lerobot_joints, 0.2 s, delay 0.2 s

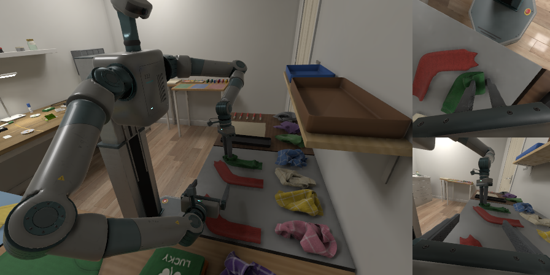R joints 37 65 -80 105 -19 43 -123, 409 -172 832, 0 98 -21, 100 0 0, 127. L joints 82 41 -121 132 -130 61 -40, 420 151 782, 12 -15 -98, -59 78 -19, 33. Torso joints 725. Camera 591 -769 1377, -27 85 -46, 96 28 -5
{"right_j1.pos": 36.5, "right_j2.pos": 65.0, "right_j3.pos": -80.4, "right_j4.pos": 105.2, "right_j5.pos": -18.5, "right_j6.pos": 43.1, "right_j7.pos": -122.6, "right_grip.pos": 99, "left_j1.pos": 82.2, "left_j2.pos": 40.6, "left_j3.pos": -121.4, "left_j4.pos": 132.1, "left_j5.pos": -130.0, "left_j6.pos": 61.3, "left_j7.pos": -39.9, "left_grip.pos": 26, "t1.pos": 724.9}

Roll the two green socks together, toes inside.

{"right_j1.pos": 36.5, "right_j2.pos": 65.0, "right_j3.pos": -80.4, "right_j4.pos": 105.2, "right_j5.pos": -18.5, "right_j6.pos": 43.1, "right_j7.pos": -122.6, "right_grip.pos": 99, "left_j1.pos": 81.9, "left_j2.pos": 40.5, "left_j3.pos": -121.4, "left_j4.pos": 131.7, "left_j5.pos": -130.2, "left_j6.pos": 61.2, "left_j7.pos": -39.9, "left_grip.pos": 26, "t1.pos": 724.9}
